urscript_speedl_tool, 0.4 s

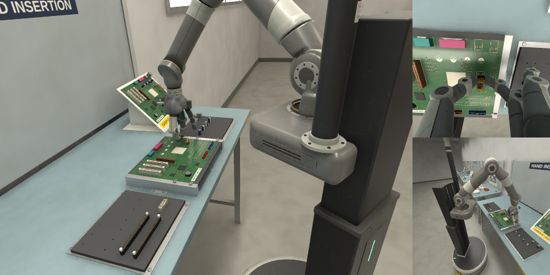R -140 494 1026, 1 100 0, 31 0 95, 14, tips 0 -20 176, 30 101 175, 0 18 178, -30 95 176. Base. Camera 575, -3 45 89, 100 6 0

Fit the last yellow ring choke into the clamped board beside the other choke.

speedl(in_tool([0.004, -0.006, 0.008, 0.00, 0.01, 0.00]), a=5)
rq_move(254)
set_thumb([0.000, 0.000, 0.000])
set_index([0.000, 0.000, 0.000])
set_middle([0.000, 0.000, 0.000])
set_ring([0.000, 0.000, 0.000])
set_base([0.000, 0.000, 0.000])
